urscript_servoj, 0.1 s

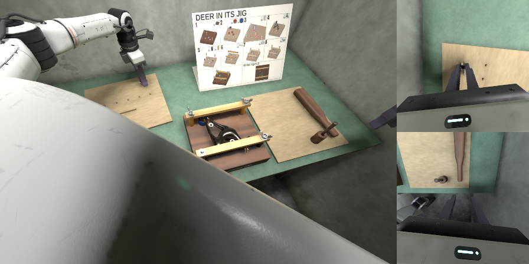R joints 100 24 -117 43 -67 83 -23, 630 -297 163, 0 0 -100, 61 -79 0, 44. L joints 70 60 -82 53 -92 77 -32, 498 561 27, 0 0 -100, -41 -91 0, 16. Torso joints 366. Base. Head 31 59. Camera 128 35 539, 44 27 -86, 52 -86 0
servoj([1.7520, 0.4257, -2.0347, 0.7431, -1.1745, 1.4419, -0.4075]) # right
rq_move(167) # right
servoj([1.2295, 1.0524, -1.4383, 0.9231, -1.6070, 1.3379, -0.5552]) # left
rq_move(223) # left
set_torso([0.366])
set_base([0.000, 0.000, 0.0000])
set_head([0.5415, 1.0267])

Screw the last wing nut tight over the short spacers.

servoj([1.2561, 1.1166, -1.4348, 1.0773, -1.6237, 1.3749, -0.4625]) # left
rq_move(255) # left
set_base([0.000, 0.000, -0.0002])
set_head([0.5399, 1.0268])
